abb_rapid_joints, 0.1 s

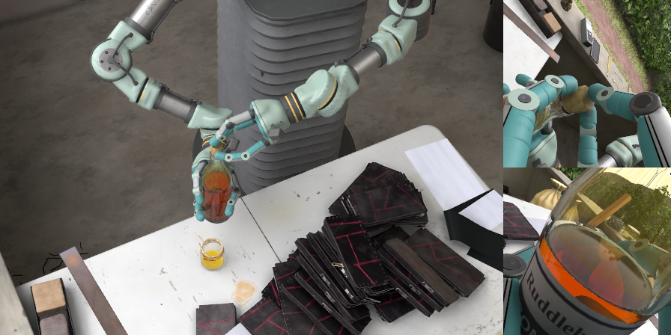R joints 42 55 -80 109 111 93 -8, 583 -374 129, 95 -32 0, -32 -95 0, 58, tips 0 -39 153, 30 21 147, -30 20 148. L joints 89 -11 -97 56 -37 29 -71, 545 -346 290, 3 -94 -33, -2 -33 94, 17, tips 0 9 146, 19 -9 149, -18 -9 149. Torso joints 326. Camera 1498 -612 1491, -58 21 -79, 30 95 3
T_ROB_R: MoveAbsJ [41.6,55.3,-80.3,109.2,110.7,92.8,-8.2], vmax, fine, tool0;
T_ROB_R: g_MoveTo 58.3;
T_ROB_R: Set_thumb [0.0,-39.1,153.1];
T_ROB_R: Set_index [29.9,20.6,147.2];
T_ROB_R: Set_middle [-30.0,20.0,147.7];
T_ROB_L: MoveAbsJ [89.2,-10.7,-97.4,55.6,-37.1,29.0,-71.1], vmax, fine, tool0;
T_ROB_L: g_MoveTo 17.3;
T_ROB_L: Set_thumb [0.0,9.3,146.2];
T_ROB_L: Set_index [18.6,-8.6,149.3];
T_ROB_L: Set_middle [-17.9,-9.2,148.7];
Set_torso [326.0];

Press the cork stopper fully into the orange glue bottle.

T_ROB_R: MoveAbsJ [41.8,55.5,-80.2,109.7,111.6,92.8,-8.5], vmax, fine, tool0;
T_ROB_R: g_MoveTo 43.1;
T_ROB_R: Set_thumb [0.0,-19.9,151.0];
T_ROB_R: Set_index [21.7,9.5,146.1];
T_ROB_R: Set_middle [-21.3,9.1,146.3];
T_ROB_L: MoveAbsJ [89.0,-10.6,-97.1,55.5,-37.2,29.2,-71.7], vmax, fine, tool0;
T_ROB_L: g_MoveTo 2.4;
T_ROB_L: Set_thumb [0.0,6.9,145.1];
T_ROB_L: Set_index [9.5,-7.2,146.5];
T_ROB_L: Set_middle [-10.2,-5.8,146.5];
